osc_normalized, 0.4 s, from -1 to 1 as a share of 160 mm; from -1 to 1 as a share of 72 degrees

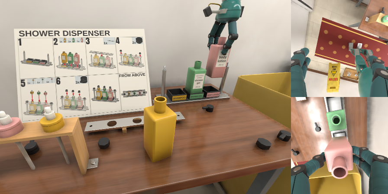R 528 -520 199, 0 1 -100, 93 -37 0, 46, tips 0 -32 145, 12 30 146, -12 32 146. L 344 380 352, 0 0 -100, 0 -100 0, 126, tips 0 75 145, 12 -74 147, -12 -74 147. Base. Head -27 27. Camera 190 -42 265, 79 -40 -45, -45 -89 0

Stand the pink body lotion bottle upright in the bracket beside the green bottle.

[0.016, 0.001, -0.251, -0.003, -0.005, 0.016, 0.50, 0.000, 0.000, 0.000, 0.000, 0.000, 0.000, 0.000, 0.000, 0.000, 0.000, 0.000, 0.000, 0.000, 0.000, 0.000, -1.00, 0.000, 0.000, 0.000, 0.000, 0.000, 0.000, 0.000, 0.000, 0.000, 0.000, 0.000, 0.000, 0.000, 0.000]
